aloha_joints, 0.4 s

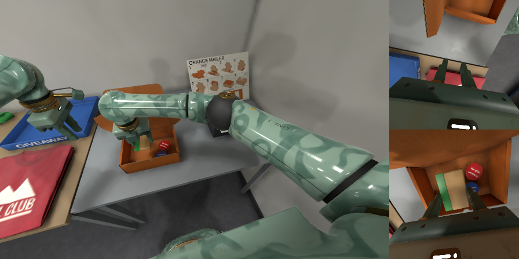R joints 86 -10 -87 63 103 -108 109, 506 102 115, 13 -3 -99, -3 -100 3, 59. L joints 85 47 -69 87 125 -127 -9, 542 306 194, 0 2 -100, -100 2 0, 30. Torso joints 315. Base. Head -16 49. Camera 150 -21 547, 63 -18 -76, -27 -96 0
[1.481, 0.824, -1.196, 1.525, 2.176, -2.218, -0.152, 0.28, 1.497, -0.175, -1.512, 1.100, 1.803, -1.880, 1.896, 0.54, 0.315, 0.000, 0.000, 0.000, -0.272, 0.858]

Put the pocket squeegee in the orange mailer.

[1.480, 0.825, -1.195, 1.524, 2.176, -2.217, -0.154, 0.28, 1.491, -0.305, -1.499, 0.911, 1.760, -1.843, 1.822, 0.47, 0.315, 0.000, 0.000, 0.000, -0.272, 0.858]
